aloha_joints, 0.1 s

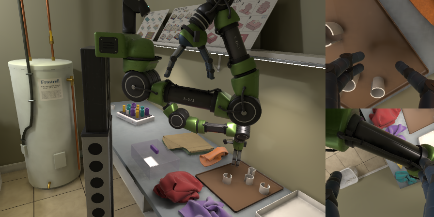R joints 29 79 128 20 115 -14, 233 -345 1479, 0 0 -100, 100 0 0, 126, tips 0 -75 146, 12 74 147, -12 74 147. L joints -30 40 56 -41 -99 -90, 643 -27 930, -1 1 -100, 42 91 0, 52, tips 0 35 145, 12 -33 146, -12 -34 147. Torso joints 674. Base. Camera 37 -1031 1590, 15 94 -32, 99 -15 5
[-0.530, 0.707, 0.974, -0.707, -1.725, -1.572, 0.41, 0.000, 0.035, 0.145, 0.012, -0.033, 0.146, -0.012, -0.034, 0.147, 0.505, 1.383, 2.242, 0.350, 2.001, -0.248, 1.00, 0.000, -0.075, 0.146, 0.012, 0.074, 0.147, -0.012, 0.074, 0.147, 0.674, 0.000, 0.000, 0.000]

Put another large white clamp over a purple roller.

[-0.536, 0.730, 0.930, -0.702, -1.707, -1.548, 0.42, 0.000, 0.036, 0.145, 0.012, -0.034, 0.146, -0.012, -0.035, 0.147, 0.503, 1.384, 2.242, 0.349, 1.999, -0.248, 1.00, 0.000, -0.075, 0.146, 0.012, 0.074, 0.147, -0.012, 0.074, 0.147, 0.674, 0.000, 0.000, 0.000]
